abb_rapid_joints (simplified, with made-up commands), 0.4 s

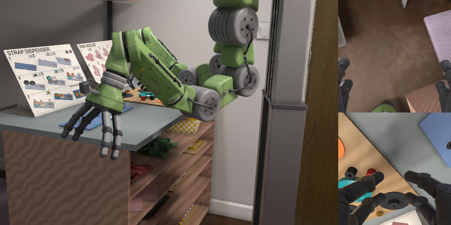R joints 30 1 51 77 116 143 55, 497 -471 96, 21 -27 -94, 81 58 1, 29, tips 18 -23 147, 18 22 147, -18 23 147, -18 -22 147. L joints 45 -13 71 73 131 134 -129, 425 541 133, 30 29 -91, 82 -57 8, 126, tips 18 74 147, 18 -74 147, -18 -74 147, -18 74 147. Torso joints 667. Base. Camera 144 1447 449, 9 -97 -24, -99 -10 3
T_ROB_R: MoveAbsJ [29.6,1.0,51.0,77.0,115.9,142.8,54.7], v10, fine, tool0;
T_ROB_R: g_MoveTo 28.9;
T_ROB_R: Set_thumb [18.5,-22.6,146.5];
T_ROB_R: Set_index [18.4,22.3,146.9];
T_ROB_R: Set_middle [-18.4,22.7,146.7];
T_ROB_R: Set_ring [-18.4,-22.4,146.7];
T_ROB_L: MoveAbsJ [45.1,-12.5,70.5,72.7,130.5,134.1,-128.8], v10, fine, tool0;
T_ROB_L: g_MoveTo 126.1;
T_ROB_L: Set_thumb [18.4,74.0,146.6];
T_ROB_L: Set_index [18.4,-74.1,146.5];
T_ROB_L: Set_middle [-18.4,-74.1,146.5];
T_ROB_L: Set_ring [-18.4,74.1,146.5];
Set_torso [666.8];
Set_base [0.0,0.0,0.0];

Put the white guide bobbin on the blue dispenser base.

T_ROB_R: MoveAbsJ [39.4,7.7,45.9,73.4,115.0,140.3,61.5], v300, fine, tool0;
T_ROB_R: g_MoveTo 28.8;
T_ROB_R: Set_thumb [18.5,-22.7,147.0];
T_ROB_R: Set_index [18.4,22.7,147.0];
T_ROB_R: Set_middle [-18.4,22.4,146.8];
T_ROB_R: Set_ring [-18.4,-22.7,146.8];
T_ROB_L: MoveAbsJ [45.1,-12.6,70.5,72.7,130.5,134.1,-128.8], v10, fine, tool0;
Set_base [0.0,-0.1,0.0];
